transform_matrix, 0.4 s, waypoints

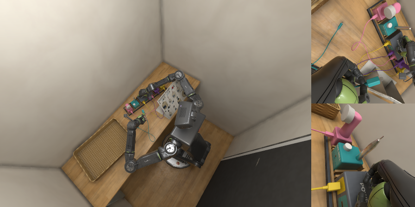R 612 -140 87, 12 2 -99, 83 55 11, 9, tips 17 30 106, 18 64 108, 6 44 74, -10 40 66, -22 39 60. L 401 63 291, -10 -97 -22, -27 -19 95, 0, tips 18 -37 106, 19 -51 107, 6 -45 63, -10 -43 56, -22 -42 51. Base. Camera -13 377 1449, 30 -34 -89, -84 -54 -7
right matrix: -0.549 0.827 0.123 0.612 0.834 0.551 0.017 -0.140 -0.054 0.112 -0.992 0.087; gripper: 0.009; thumb: 0.017 0.030 0.106; index: 0.018 0.064 0.108; middle: 0.006 0.044 0.074; ring: -0.010 0.040 0.066; little: -0.022 0.039 0.060
left matrix: 0.958 -0.269 -0.097 0.401 -0.150 -0.186 -0.971 0.063 0.243 0.945 -0.219 0.291; gripper: 0.000; thumb: 0.018 -0.037 0.106; index: 0.019 -0.051 0.107; middle: 0.006 -0.045 0.063; ring: -0.010 -0.043 0.056; little: -0.022 -0.042 0.051
base: 0.000 0.000 0.000

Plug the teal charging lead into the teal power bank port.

right matrix: -0.549 0.827 0.123 0.612 0.834 0.551 0.016 -0.140 -0.055 0.111 -0.992 0.086; index: 0.017 0.064 0.108; ring: -0.010 0.040 0.065; little: -0.021 0.039 0.060
left matrix: 0.989 -0.081 -0.125 0.393 -0.135 -0.143 -0.980 -0.025 0.062 0.986 -0.152 0.172; thumb: 0.020 -0.052 0.097; index: 0.022 -0.038 0.098; ring: -0.011 -0.043 0.055
